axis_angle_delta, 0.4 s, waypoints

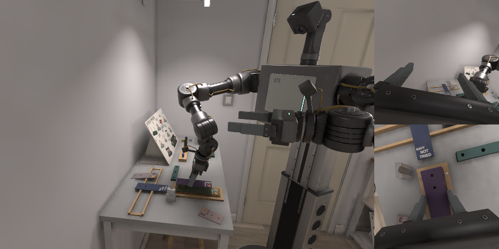R 463 -162 66, 27 -14 -95, -45 -89 0, 51. L 518 206 471, 68 -73 -7, -73 -68 1, 110. Base. Camera 813 582 593, -37 -88 -29, -93 37 5

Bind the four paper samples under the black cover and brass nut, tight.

right position: 0.0 0.1 -0.3; rotation: 0.13 0.27 -0.95 0.9; gripper: 4.0
left position: 0.0 0.0 0.0
base: 0.0 0.0 0.0
